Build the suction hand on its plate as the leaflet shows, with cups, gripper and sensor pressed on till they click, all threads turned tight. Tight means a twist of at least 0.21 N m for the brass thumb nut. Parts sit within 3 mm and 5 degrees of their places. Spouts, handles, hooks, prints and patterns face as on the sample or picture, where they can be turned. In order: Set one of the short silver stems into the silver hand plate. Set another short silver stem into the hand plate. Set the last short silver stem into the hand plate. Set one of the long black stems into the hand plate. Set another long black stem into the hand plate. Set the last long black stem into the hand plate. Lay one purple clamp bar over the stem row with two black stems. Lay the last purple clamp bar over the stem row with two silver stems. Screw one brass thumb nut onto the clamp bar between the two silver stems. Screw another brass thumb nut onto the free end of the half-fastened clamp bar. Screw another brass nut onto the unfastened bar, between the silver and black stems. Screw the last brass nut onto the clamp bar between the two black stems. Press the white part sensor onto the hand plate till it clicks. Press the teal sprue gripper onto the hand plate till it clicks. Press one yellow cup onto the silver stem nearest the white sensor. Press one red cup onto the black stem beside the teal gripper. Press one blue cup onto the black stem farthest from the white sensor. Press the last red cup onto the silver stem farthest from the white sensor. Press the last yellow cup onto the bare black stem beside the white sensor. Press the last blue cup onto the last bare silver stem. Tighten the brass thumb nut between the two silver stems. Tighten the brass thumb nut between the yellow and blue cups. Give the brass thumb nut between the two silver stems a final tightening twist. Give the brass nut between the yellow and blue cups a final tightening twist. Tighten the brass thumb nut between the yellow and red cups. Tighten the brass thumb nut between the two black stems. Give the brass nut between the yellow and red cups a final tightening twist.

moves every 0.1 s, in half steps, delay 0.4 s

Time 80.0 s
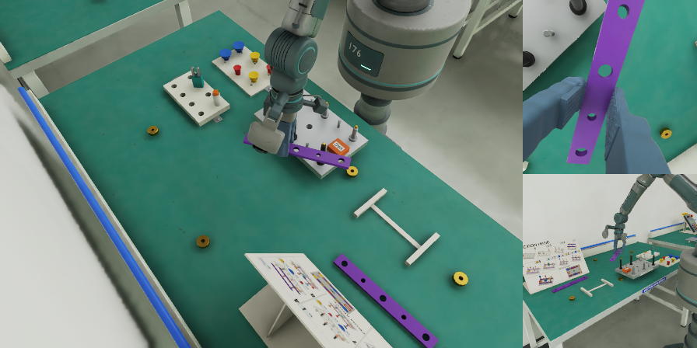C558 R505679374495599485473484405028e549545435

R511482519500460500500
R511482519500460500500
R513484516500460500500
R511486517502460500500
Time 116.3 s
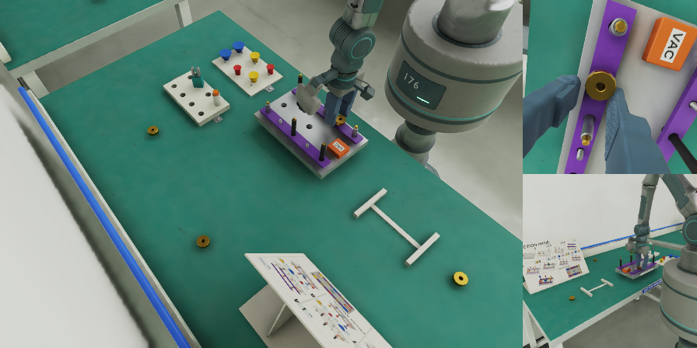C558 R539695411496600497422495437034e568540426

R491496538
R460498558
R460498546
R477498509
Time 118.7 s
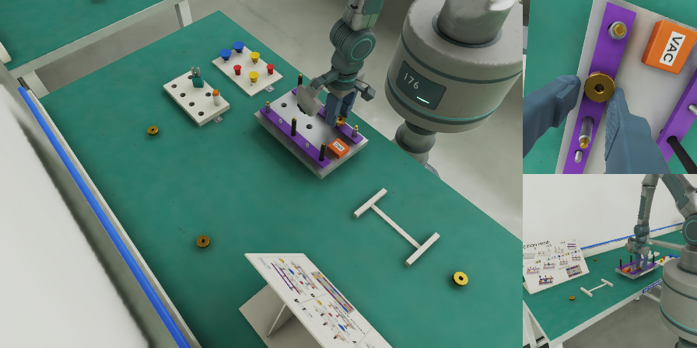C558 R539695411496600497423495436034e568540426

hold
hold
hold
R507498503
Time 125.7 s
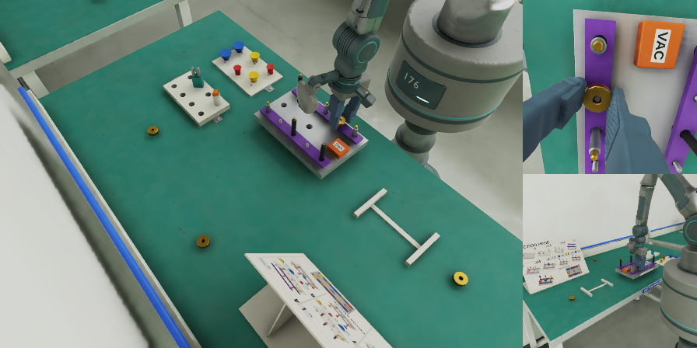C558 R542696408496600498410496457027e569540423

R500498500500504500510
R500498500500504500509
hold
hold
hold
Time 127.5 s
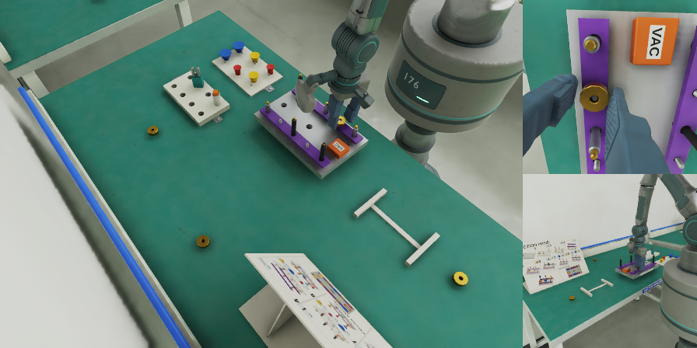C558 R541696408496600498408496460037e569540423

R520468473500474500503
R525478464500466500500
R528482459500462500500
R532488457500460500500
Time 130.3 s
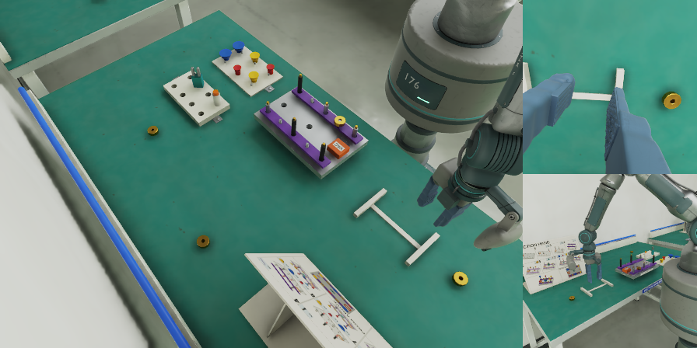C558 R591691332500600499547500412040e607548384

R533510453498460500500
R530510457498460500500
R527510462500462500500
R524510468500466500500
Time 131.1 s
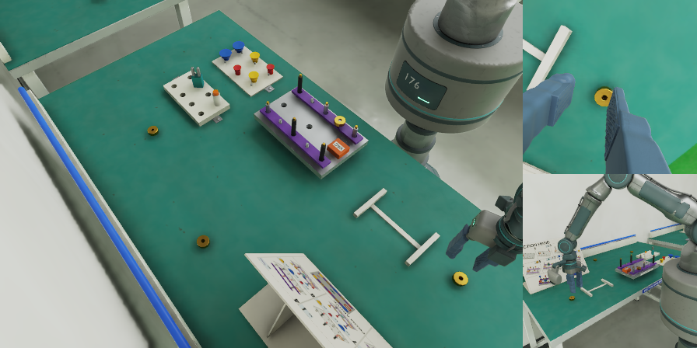C558 R605697310499600500587501451040e616561373

hold
R500496502500500500500
hold
hold
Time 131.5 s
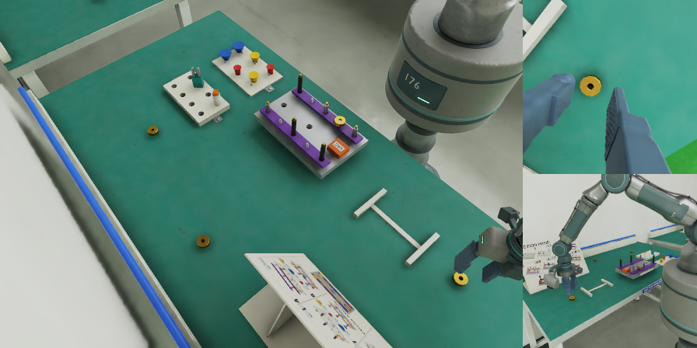C558 R608699306499600500594501465040e618564370

R496504503
R492514501
R488528502
R486536500500502500500
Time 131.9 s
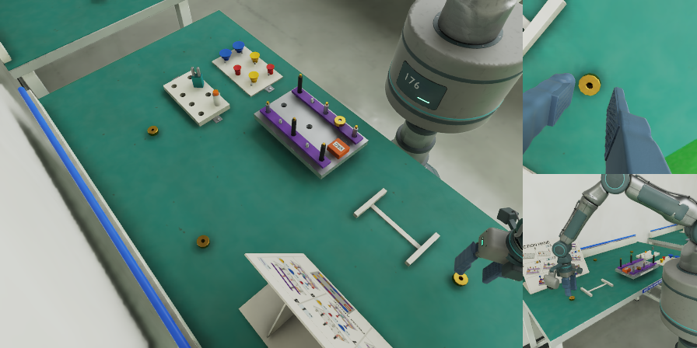C558 R608699305499600500594501466040e618565370

R488536502
R492528503
R496520503
R496516503
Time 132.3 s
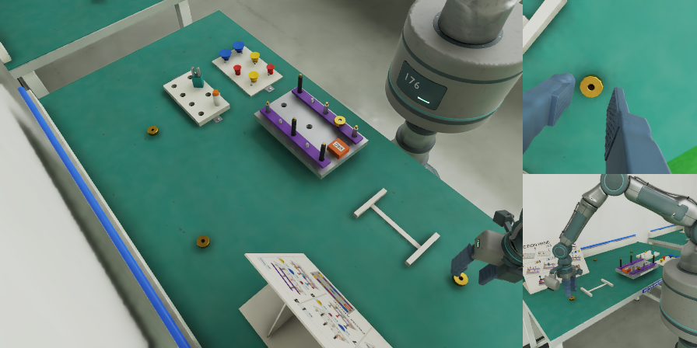C558 R607702305499600500594501466040e617567369

R496514503
R499512504
hold
R501500504
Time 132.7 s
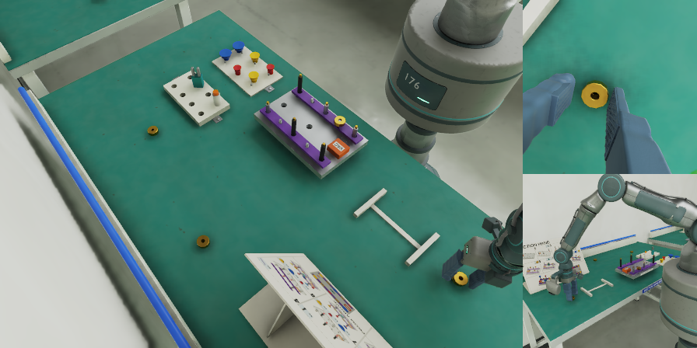C558 R605709305500600500594501465040e616572367

R501500504498500500461
hold
hold
hold
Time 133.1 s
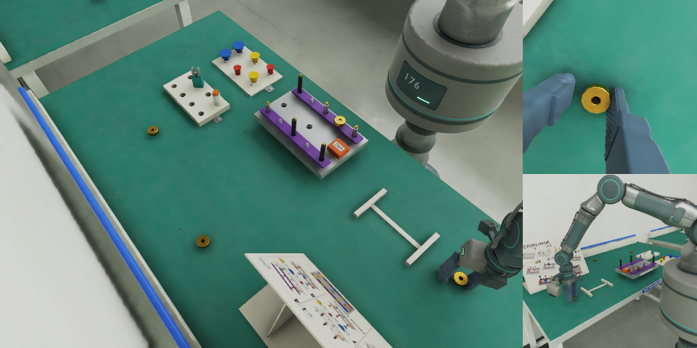C558 R605712305499600500594501465040e615574366

hold
hold
hold
hold
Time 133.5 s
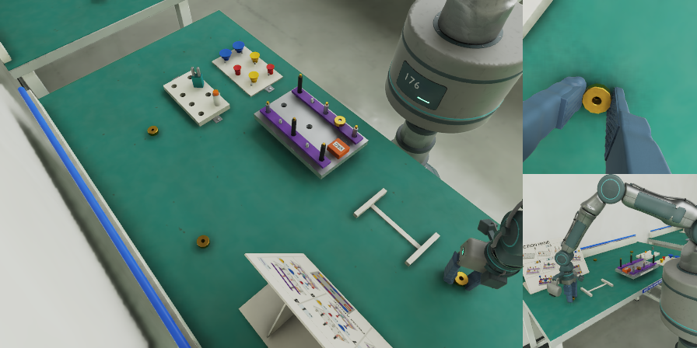C558 R605712305499600499594500465028e615574366

R501490504
R499478506500502500500
R491462520500508500500
R479454537500514500500
R462452560500524498500
R449452580500530498500
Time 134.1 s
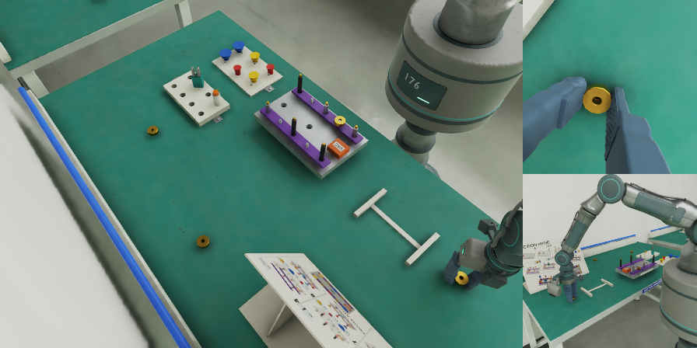C558 R605711305499600500594500465027e615573366

R441456594502532500500
R440460598502532502500
R438466598502530502500
R438468598502528500500
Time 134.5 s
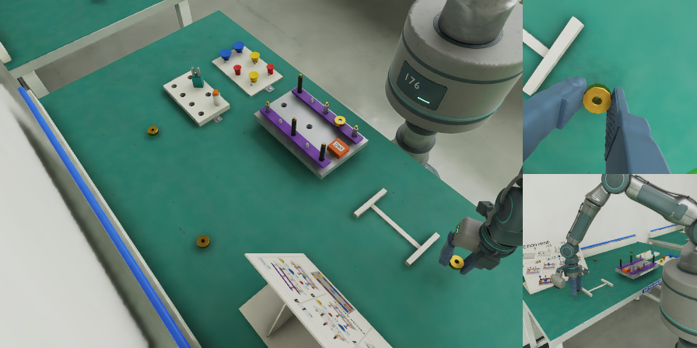C558 R600703314500600499588500453027e613565371

R436470600502526500500
R436470600500524500500
R436472600500522502500
R436472600502522502500
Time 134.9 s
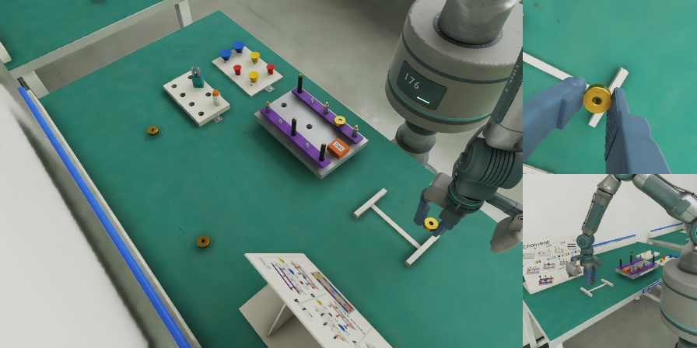C558 R587695333500600499577500436027e605552381

R436474600502524502500
R436476600502524500500
R436478602502522500500
R436478602502522502500
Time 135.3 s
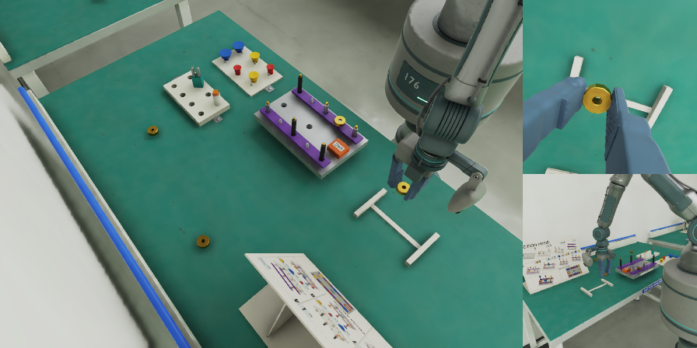C558 R575690353500600499565499424027e597543393

R436478600500522502500
R434478601500524502500
R434478601502524500500
R436480600502526500500
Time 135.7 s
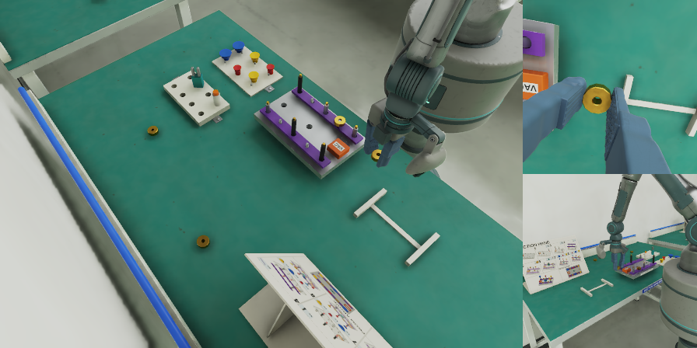C558 R562686373501600499551499414027e590537406

R436480600502526502500
R434482601502528502500
R434484601502530502500
R436484598502534502500
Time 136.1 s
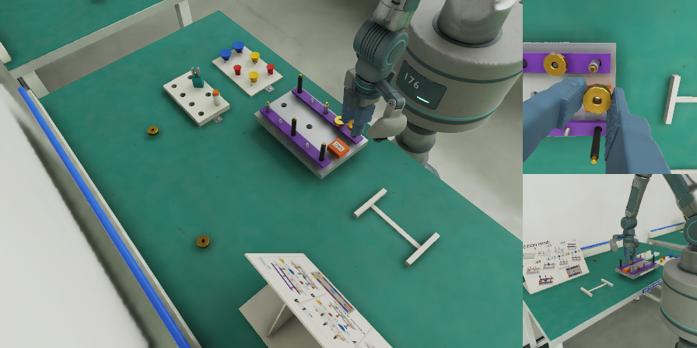C558 R550682393501600499536499407027e584532419

R444486587502532502500
R454490569502528502500
R469496547502520500500
R482500529502514500500
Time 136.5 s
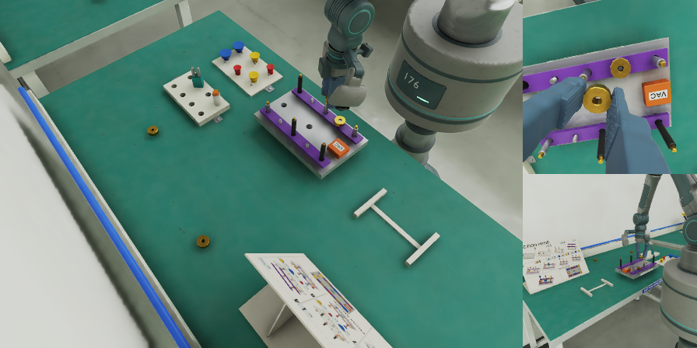C558 R537679413500600499517499401027e578530432

R492500513
hold
hold
hold
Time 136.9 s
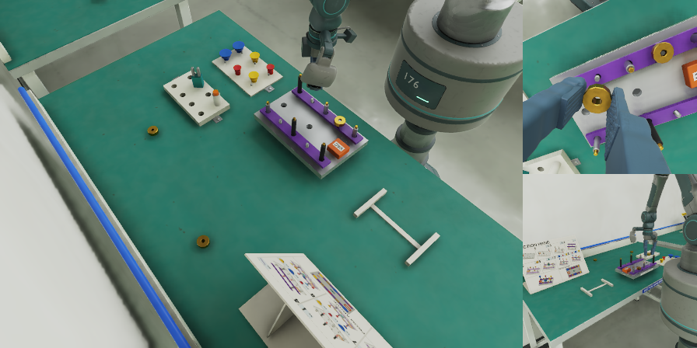C558 R529677426501600499499499400027e575530440

hold
hold
R504496497
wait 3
R502506500
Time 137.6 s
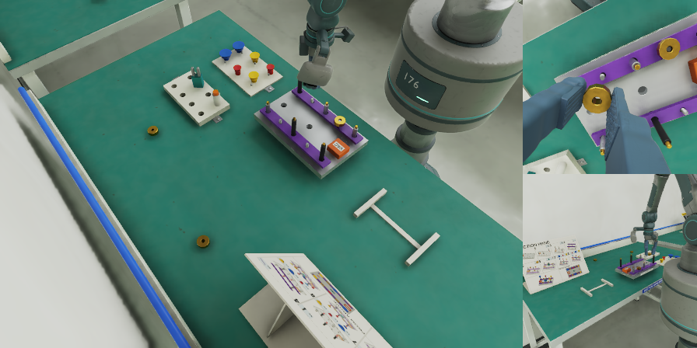C558 R528678427500600500497500400027e574531441

R502516500
R504534501
R504546501
R504552501
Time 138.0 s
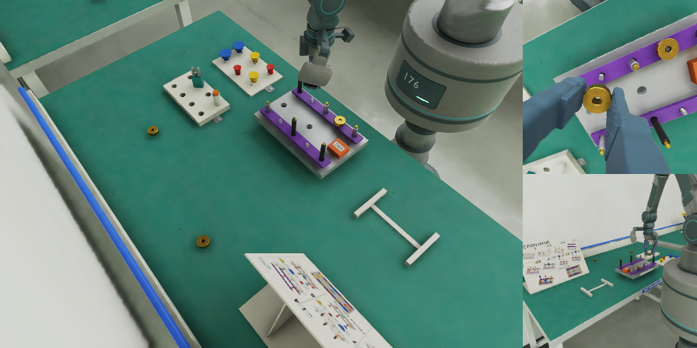C558 R528678427500600500497500400027e574531441

R502550500
R504538501
R504526501
R502514502
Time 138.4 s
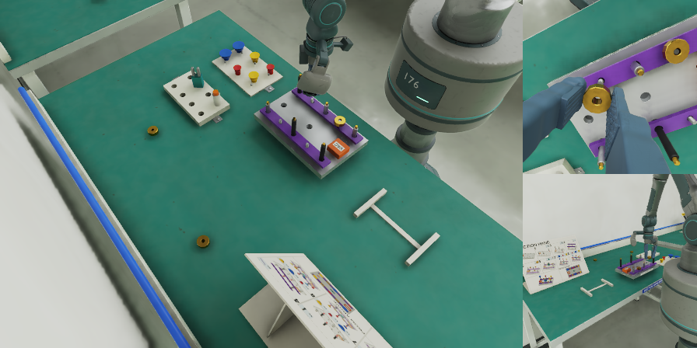C558 R528685427500600500497500400027e569534439

R502510500
hold
hold
hold
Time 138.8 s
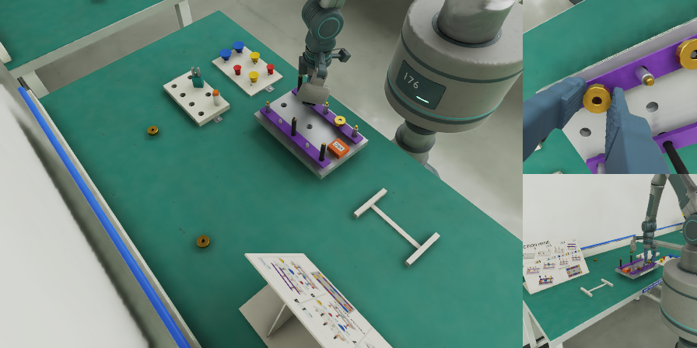C558 R528693427500600500497500400027e563540437

hold
R502500500
R500504500500508502500
R496504501500548500500
R492502503498592500500
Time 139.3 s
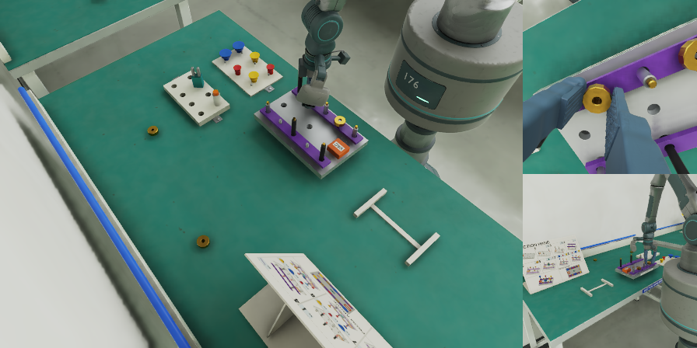C558 R528694427500600500497500400027e562541437

R489500506498616500500
R491500507498614502510
R497500505495574505506
R499498504491532509500
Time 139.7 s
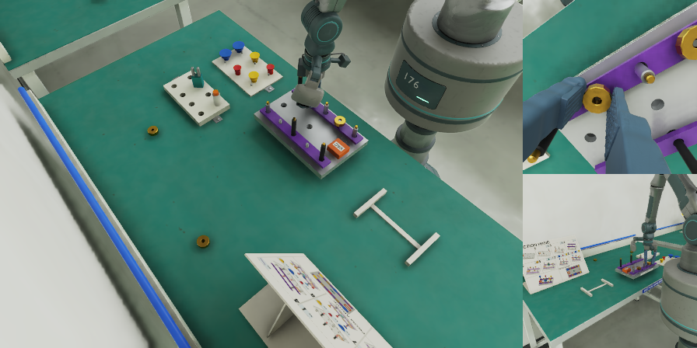C558 R527695427500600500476500403027e561542437

R492496517
R482496529
R479496519
R485496496
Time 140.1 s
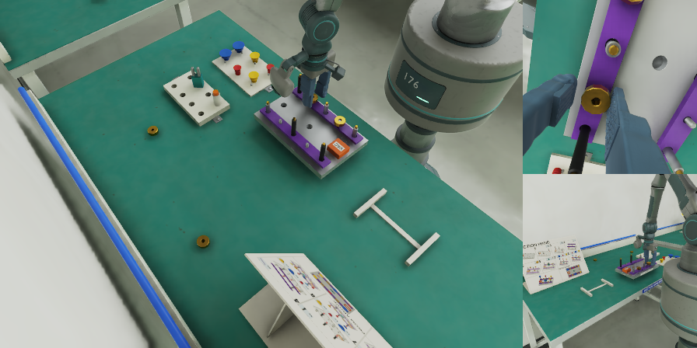C558 R525695428498600498423497436033e560542438

R513498462
R542498441
R544498455
R527498492498500502500
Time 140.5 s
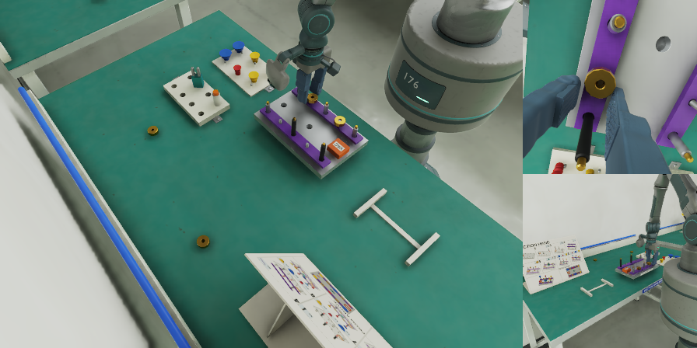C558 R522695431496600496422494437034e560542442

R491498538
R462498558
R458496543
R475496506
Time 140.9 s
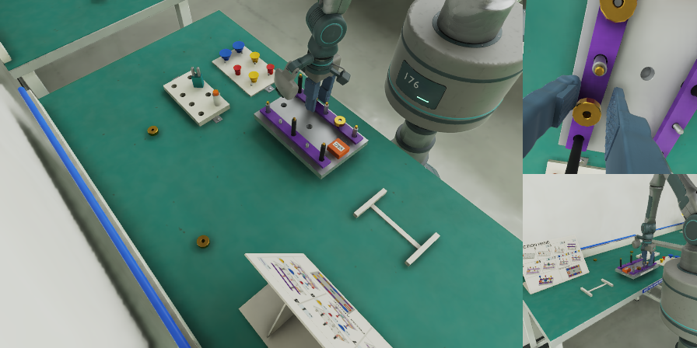C558 R528695423495600497423494437034e562541436

R513498462
R544498441
R546498457
R527498492
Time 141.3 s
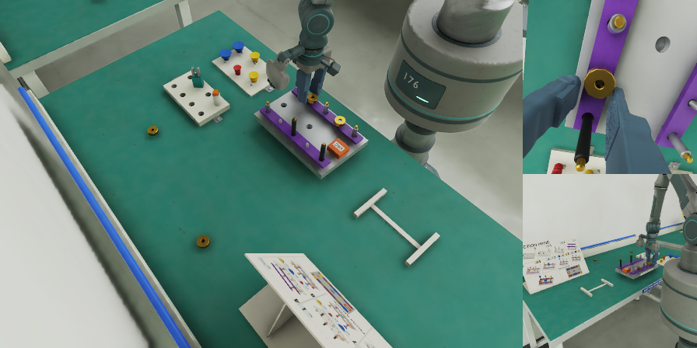C558 R521695431495600495423494437034e560542442

R491498536
R462498558
R458498543
R477498507
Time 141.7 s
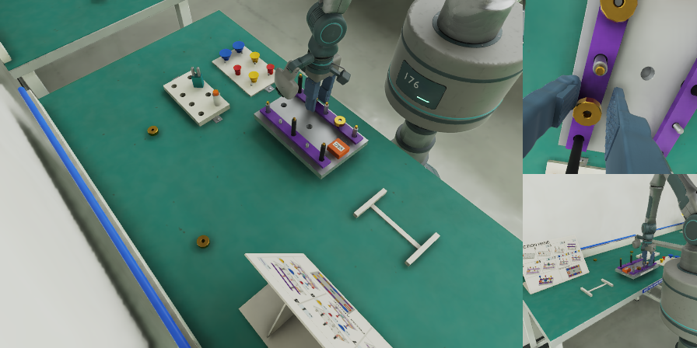C558 R528695423495600496423494437034e562541436

R513496462
R544496439
R546496455
R527498492
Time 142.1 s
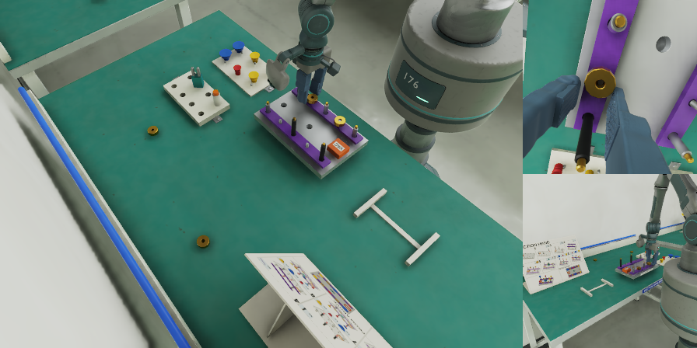C558 R522695431496600495423494437034e559542442

R491498536
R462498558
R458498543
R473498510
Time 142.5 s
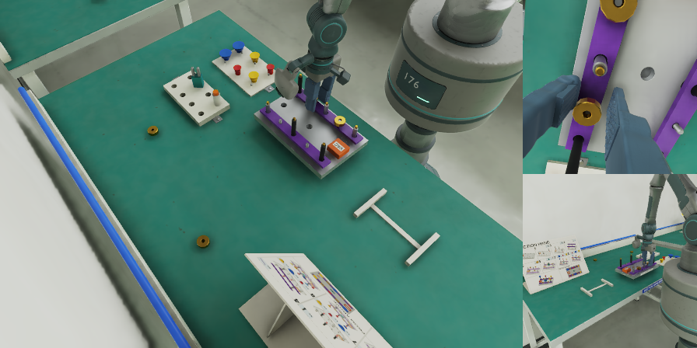C558 R528695423495600496423494437034e562541436

R500498476
R521496465
R525498476
R517498493
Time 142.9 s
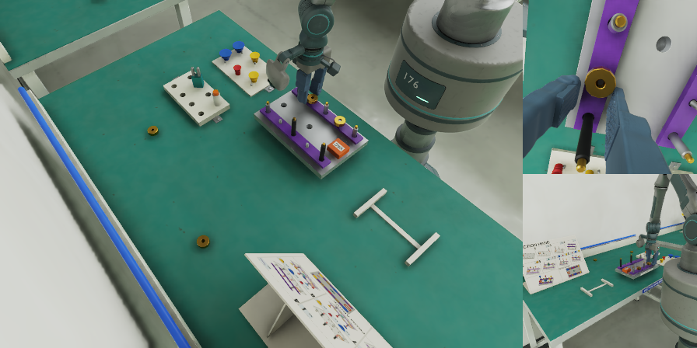C558 R522696432496600495423494437034e559542442

R510498503
hold
R504496501
hold
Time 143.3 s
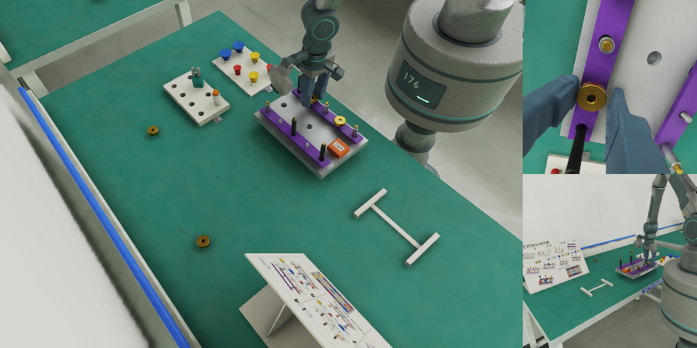C558 R524696427495600496423494437034e560542439

hold
R507498503
R505498507
R495498519
R482498529
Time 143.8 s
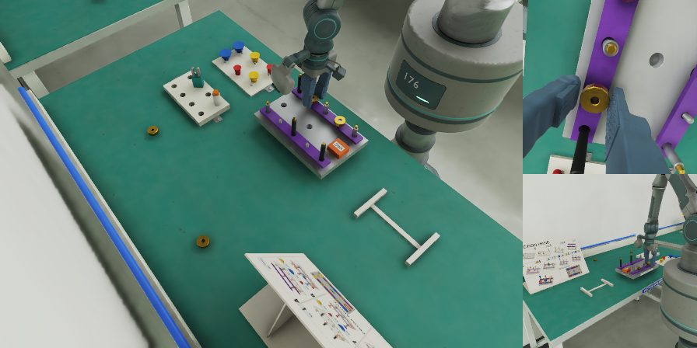C558 R525695428495600496423494437034e561542439

R479498521
R485498496
R512498460
R542496441
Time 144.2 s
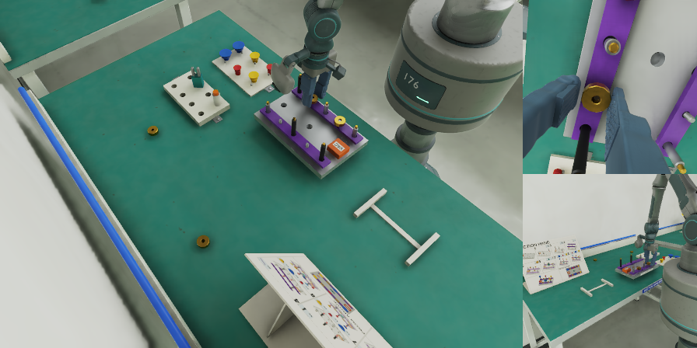C558 R525695429495600496423493437034e560542440

R546496457
R527496492
R491498536
R462498558
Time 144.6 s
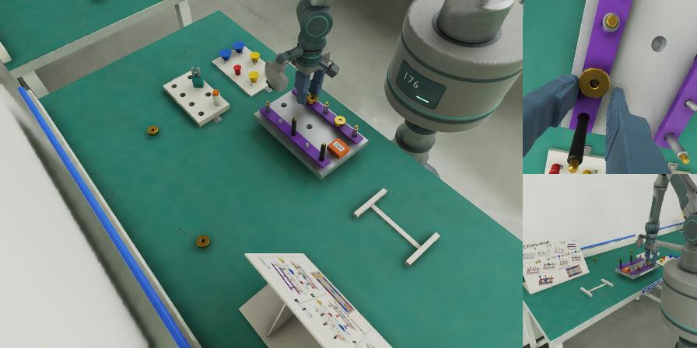C558 R522696429496600496423494437035e560543440

R460498542
R477498507
R513498464
R544498441
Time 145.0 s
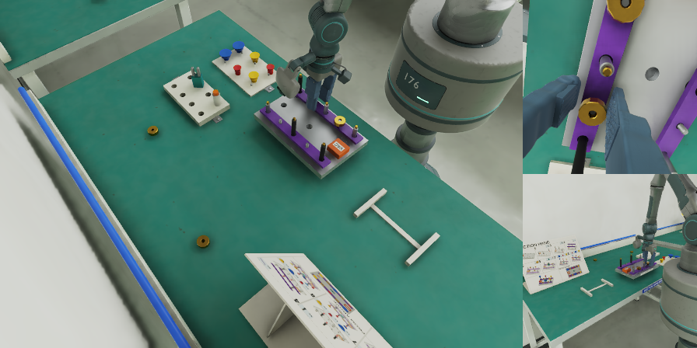C558 R527695426495600496423493437034e561541438

R546498455
R527496490
R495496533
R469498551
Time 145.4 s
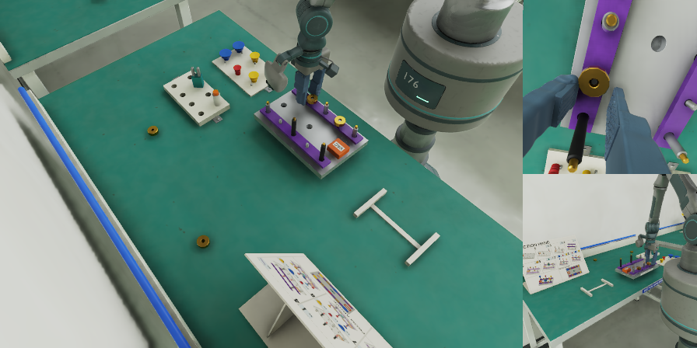C558 R522696429496600496423494437036e560543440

R465498536
R479498505
R506496471
R530498457
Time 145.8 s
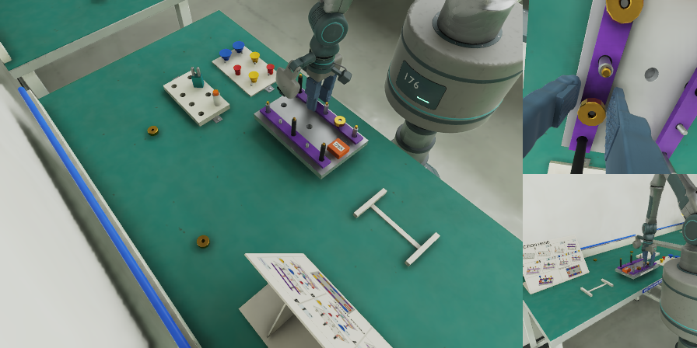C558 R527695425495600496423494437034e562541438

R534498469
R524496497
R496496527
R476498542
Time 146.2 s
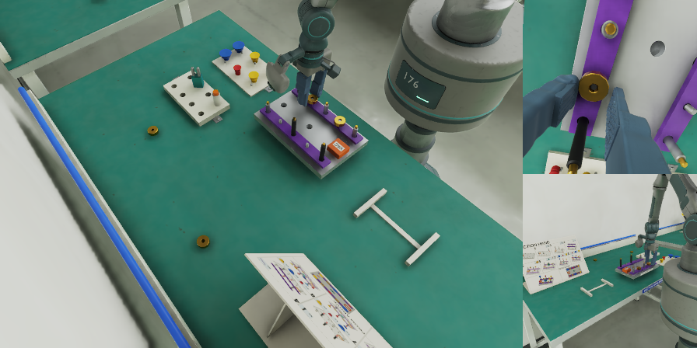C558 R523696428496600496423494437035e560542440

R470498529
R480498503
R506498471
R530498455
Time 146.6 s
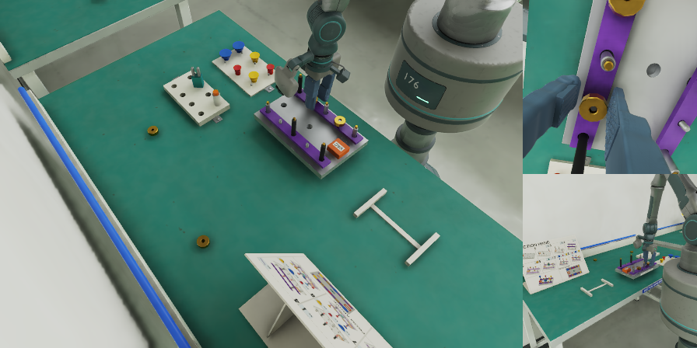C558 R527696426495600496423493437034e561541438

R534496469
R523496495
R507498517
R491498524
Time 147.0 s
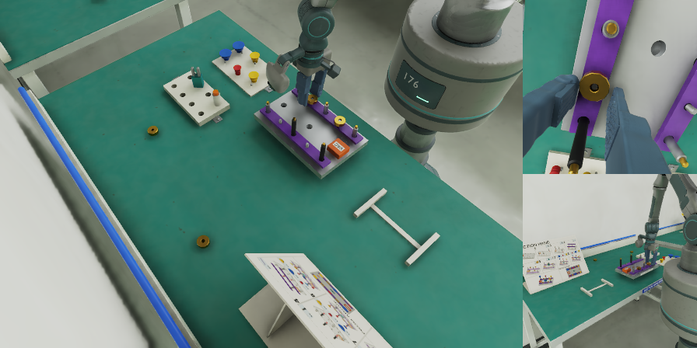C558 R523696429496600496423494437035e560543440

R488498518
R493498509
hold
R502498498500500500489
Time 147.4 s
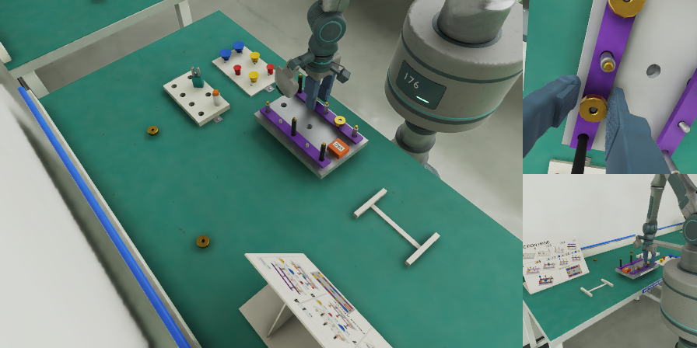C558 R527696426495600496423494437034e561541438

hold
hold
hold
hold
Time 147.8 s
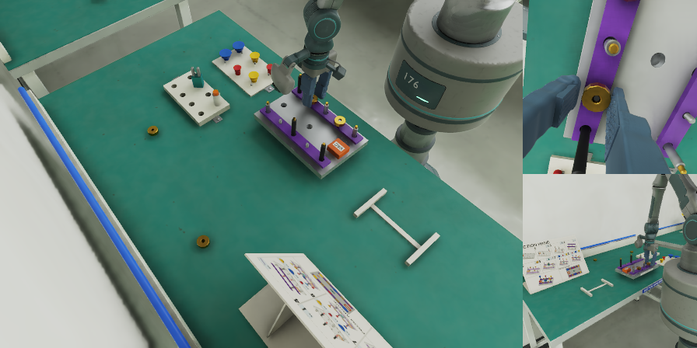C558 R525696428495600496423494437034e561542439

hold
hold
R500498500500506502490
R500498500500510500500
